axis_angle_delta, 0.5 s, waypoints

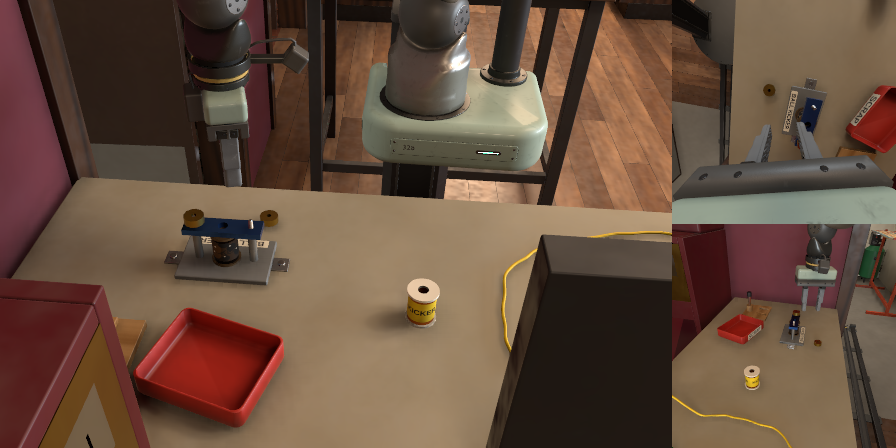R 469 -248 120, 0 0 -100, 95 30 0, 35. Camera 1155 -41 601, -77 -8 -63, -11 99 1

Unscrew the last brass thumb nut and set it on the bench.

position: 4.7 -4.1 -3.9; rotation: -0.01 0.01 -1.00 38.6
